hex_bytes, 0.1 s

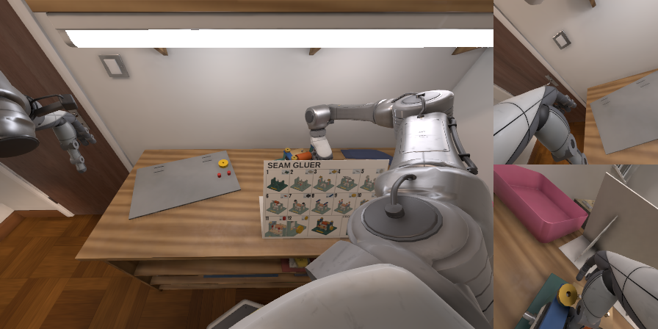R 338 564 575, 2 99 14, 29 13 -95, 35, tips 14 16 125, 18 86 126, 7 48 68, -12 47 60. L -422 292 342, 0 100 0, 50 0 -86, 104, tips 9 10 133, 25 -112 135, 6 -113 135, -11 -113 131. Base. Head -30 44. Camera 653, 0 70 71, 100 0 0

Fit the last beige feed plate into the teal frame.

7F2805798800800800A798008008008008008008008008008008008008027FB802800800800000800800800800800800800800800800800800800800800800800
